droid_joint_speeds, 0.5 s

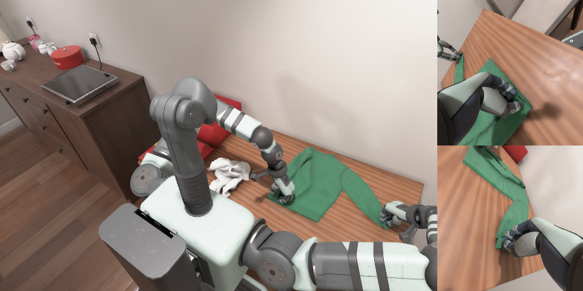R joints 154 61 -5 97 12 -37 -101, 459 -395 13, 2 3 -100, 62 79 4, 0, tips 14 40 101, 19 48 106, 4 46 105, -10 40 103. L joints 115 6 73 108 52 -15 -73, 361 -55 24, 1 35 -94, 0 94 35, 17, tips 12 -25 105, 17 -54 105, 4 -54 105, -11 -53 102. Torso joints 582. Base. Camera -204 -329 863, 54 50 -67, 59 -80 -11

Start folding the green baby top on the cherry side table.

[0.00, 0.00, 0.00, 0.00, 0.00, 0.00, 0.00, 1.00, 0.000, 0.000, 0.000, 0.000, 0.000, 0.000, 0.000, 0.000, 0.000, 0.000, 0.000, 0.000, 0.03, 0.07, 0.10, 0.01, 0.02, -0.03, 0.01, 0.81, 0.000, 0.000, 0.000, 0.000, 0.000, 0.000, 0.000, 0.000, 0.000, 0.000, 0.000, 0.000, 0.000, 0.000, 0.000, 0.000]
